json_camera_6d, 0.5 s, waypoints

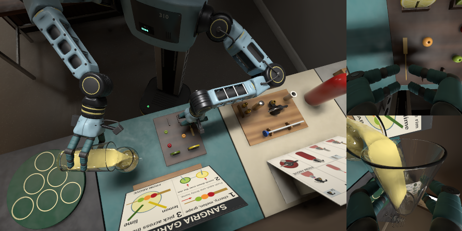R -261 128 489, -25 95 19, -2 20 -98, 65, tips 19 -40 131, 19 41 131, -19 40 131, -19 -39 131. L 86 24 782, -5 32 95, -97 22 -12, 13, tips 19 14 109, 19 -15 109, -19 -15 109, -19 15 109. Camera 795, 5 -32 -95
{"right": {"position": [-0.261, 0.128, 0.489], "rotation": [0.968, 0.248, 0.031, -0.019, 0.196, -0.980], "gripper": 0.065, "thumb": [0.019, -0.040, 0.131], "index": [0.019, 0.041, 0.131], "middle": [-0.019, 0.040, 0.131], "ring": [-0.019, -0.039, 0.131]}, "left": {"position": [0.086, 0.024, 0.782], "rotation": [0.244, 0.922, -0.301, -0.969, 0.215, -0.125], "gripper": 0.013, "thumb": [0.019, 0.014, 0.109], "index": [0.019, -0.015, 0.109], "middle": [-0.019, -0.015, 0.109], "ring": [-0.019, 0.015, 0.109]}}

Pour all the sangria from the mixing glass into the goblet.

{"right": {"position": [-0.253, 0.123, 0.480], "rotation": [0.944, 0.291, 0.156, 0.102, 0.194, -0.976], "gripper": 0.051, "thumb": [0.019, -0.010, 0.124], "index": [0.019, -0.004, 0.117], "middle": [-0.019, -0.004, 0.116], "ring": [-0.019, 0.005, 0.116]}, "left": {"position": [0.086, 0.023, 0.782], "rotation": [0.244, 0.922, -0.302, -0.969, 0.215, -0.125], "gripper": 0.013, "thumb": [0.019, 0.014, 0.109], "index": [0.019, -0.015, 0.109], "middle": [-0.019, -0.015, 0.109], "ring": [-0.019, 0.015, 0.109]}}
